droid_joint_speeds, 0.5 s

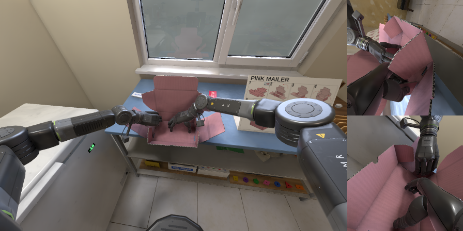R joints 96 13 -116 63 -43 42 119, 556 23 16, 1 1 -100, 5 100 1, 88, tips 14 -4 124, 20 97 126, 4 100 124, -13 99 122, -28 99 105. L joints 79 51 -91 95 87 -26 -64, 579 167 35, 63 0 -78, -1 100 0, 0, tips 14 -40 123, 20 -51 125, 2 -51 123, -13 -51 121, -28 -50 110. Torso joints 231. Base. Head 6 38. Camera 122 9 544, 72 8 -69, 11 -99 -1

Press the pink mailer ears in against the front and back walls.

[0.31, 0.15, -0.03, 0.35, -0.03, -0.03, 0.18, 0.94, 0.007, 0.115, -0.022, -0.002, -0.072, -0.006, 0.001, -0.048, -0.004, 0.000, -0.024, 0.000, 0.001, -0.020, 0.008, 0.00, 0.00, 0.00, 0.01, -0.01, 0.00, 0.01, 1.00, -0.003, 0.000, 0.000, 0.000, 0.000, 0.000, 0.000, -0.003, 0.000, 0.000, 0.000, 0.000, 0.003, 0.000, -0.001, 0.001, 0.000, 0.000, 0.000, 0.00, 0.00]
